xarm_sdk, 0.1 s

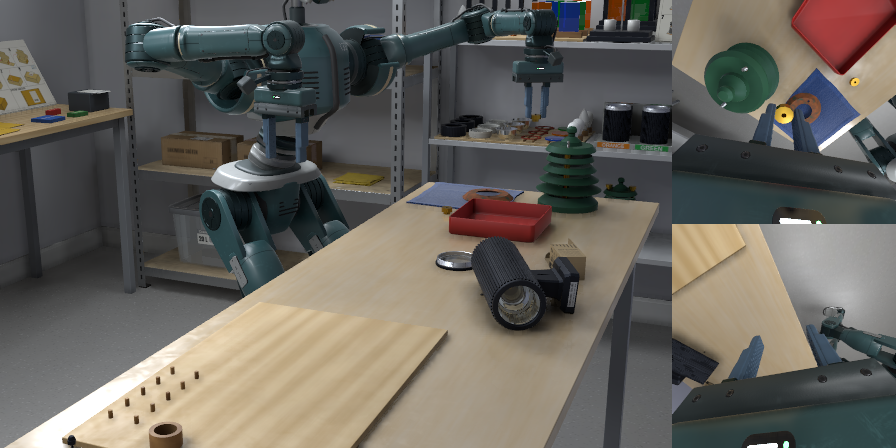R 443 -408 988, 0 0 -100, -99 -17 0, 61. L 477 354 984, 2 -2 -100, -68 -73 0, 24. Base. Camera 1691 -1503 1311, -69 67 -27, 70 71 -1
right.set_servo_cartesian([443.4, -408.4, 988.3, 179.9, -0.2, -80.5])
right.set_gripper_position(469)
left.set_servo_cartesian([477.3, 354.1, 984.0, 179.9, -1.3, -42.7])
left.set_gripper_position(187)
base.move(0.0, 0.0, 0.0)

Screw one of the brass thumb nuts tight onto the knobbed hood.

right.set_servo_cartesian([443.5, -408.5, 988.6, 179.9, -0.2, -80.5])
left.set_servo_cartesian([496.2, 401.2, 983.8, 180.1, -1.4, -35.7])
left.set_gripper_position(0)
base.move(0.0, -0.1, 0.0)
